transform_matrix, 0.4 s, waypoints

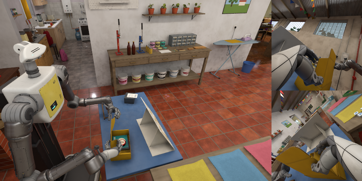R 502 -130 961, -13 95 -27, 98 7 -20, 42, tips 14 25 133, 25 82 135, 7 83 135, -11 81 131. L 462 145 930, -10 -98 -15, -81 17 -56, 59, tips 12 -13 134, 25 -89 136, 7 -89 136, -11 -89 132. Base. Camera 646 -816 1821, 2 84 -54, 100 -2 0
right matrix: 0.173 0.977 -0.126 0.502 0.291 0.071 0.954 -0.130 0.941 -0.202 -0.272 0.961; gripper: 0.042; thumb: 0.014 0.025 0.133; index: 0.025 0.082 0.135; middle: 0.007 0.083 0.135; ring: -0.011 0.081 0.131
left matrix: -0.579 -0.809 -0.097 0.462 -0.066 0.166 -0.984 0.145 0.812 -0.564 -0.149 0.930; gripper: 0.059; thumb: 0.012 -0.013 0.134; index: 0.025 -0.089 0.136; middle: 0.007 -0.089 0.136; ring: -0.011 -0.089 0.132
base: 0.000 0.000 0.000

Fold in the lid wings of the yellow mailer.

right matrix: 0.139 0.977 -0.161 0.496 0.286 0.116 0.951 -0.120 0.948 -0.178 -0.263 0.962; gripper: 0.023; thumb: 0.013 0.035 0.132; index: 0.024 0.070 0.133; middle: 0.007 0.076 0.134; ring: -0.011 0.074 0.131
left matrix: -0.606 -0.791 -0.083 0.462 -0.079 0.164 -0.983 0.147 0.792 -0.589 -0.161 0.929; thumb: 0.013 -0.013 0.134; index: 0.025 -0.089 0.135
